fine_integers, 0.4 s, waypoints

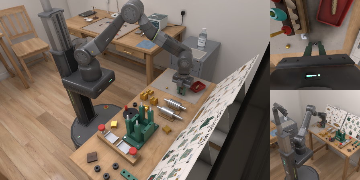R 685 87 14, 0 0 -100, 99 -16 0, 22. Base. Camera 900 -751 753, -42 64 -64, 87 49 -7
68473,8733,1391,-23855,-20379,-29,2156,0,0,0

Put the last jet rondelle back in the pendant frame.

68554,8770,1308,-23858,-20381,-31,0,12,7,0
